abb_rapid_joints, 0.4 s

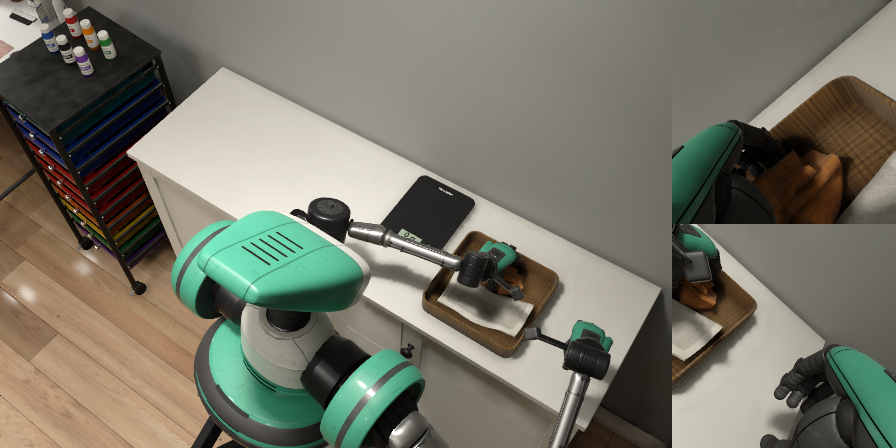R joints 2 64 21 119 71 -77 4, 459 -371 956, 0 2 -100, 97 26 0, 34, tips 15 22 124, 21 71 126, 4 72 126, -13 72 122, -28 74 109. L joints 75 -1 -84 69 21 -76 80, 590 -121 828, 15 0 -99, -99 -6 -15, 65, tips 15 -7 124, 21 -87 125, 4 -87 125, -13 -87 122, -28 -89 109. Torso joints 229. Base. Camera -282 -512 2328, 39 43 -82, 70 -72 -5
T_ROB_R: MoveAbsJ [2.4,64.4,20.7,118.7,71.3,-76.7,4.1], vmax, fine, tool0;
T_ROB_R: g_MoveTo 34.3;
T_ROB_R: Set_thumb [15.3,22.3,124.4];
T_ROB_R: Set_index [21.1,71.5,125.7];
T_ROB_R: Set_middle [3.8,71.6,125.6];
T_ROB_R: Set_ring [-12.6,71.9,121.6];
T_ROB_R: Set_little [-27.6,74.0,109.3];
T_ROB_L: MoveAbsJ [74.6,-1.4,-83.9,69.2,21.0,-76.2,80.2], vmax, fine, tool0;
T_ROB_L: g_MoveTo 65.1;
T_ROB_L: Set_thumb [14.8,-6.8,124.2];
T_ROB_L: Set_index [20.9,-86.7,125.3];
T_ROB_L: Set_middle [3.7,-87.0,125.2];
T_ROB_L: Set_ring [-12.7,-87.2,121.5];
T_ROB_L: Set_little [-28.0,-89.4,109.0];
Set_torso [228.9];
Set_base [0.0,0.0,0.0];

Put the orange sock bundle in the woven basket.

T_ROB_R: g_MoveTo 34.1;
T_ROB_R: Set_thumb [15.3,22.2,124.4];
T_ROB_R: Set_index [21.1,71.3,125.7];
T_ROB_R: Set_middle [3.9,72.1,125.4];
T_ROB_R: Set_ring [-12.5,71.8,121.3];
T_ROB_R: Set_little [-27.8,73.6,108.9];
T_ROB_L: MoveAbsJ [77.5,-0.2,-80.5,73.5,23.4,-81.1,77.5], vmax, fine, tool0;
T_ROB_L: g_MoveTo 65.2;
T_ROB_L: Set_thumb [14.9,-6.7,124.3];
T_ROB_L: Set_index [20.8,-86.8,125.2];
T_ROB_L: Set_middle [3.7,-87.2,125.2];
T_ROB_L: Set_ring [-12.6,-86.9,122.0];
T_ROB_L: Set_little [-27.9,-89.7,108.9];
Set_base [0.0,-0.2,0.0];
